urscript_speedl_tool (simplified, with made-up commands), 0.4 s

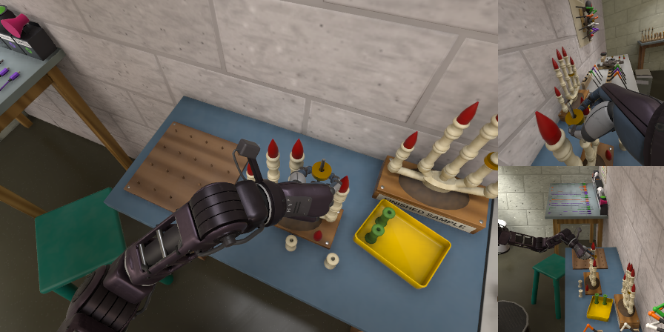R 82 450 243, 33 58 75, 91 0 -40, 15, tips 12 21 104, 13 59 105, 5 38 53, -8 36 47, -19 36 42. Base. Camera 672, -7 86 51, 100 8 0

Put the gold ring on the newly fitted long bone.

speedl(in_tool([-0.111, 0.000, 0.079, 0.00, 0.00, 0.00]), a=5)
rq_move(253)
set_thumb([0.000, 0.000, 0.000])
set_index([0.000, 0.000, 0.000])
set_middle([0.000, 0.000, 0.000])
set_ring([0.000, 0.000, 0.000])
set_little([0.000, 0.000, 0.000])
set_base([0.000, 0.000, 0.000])
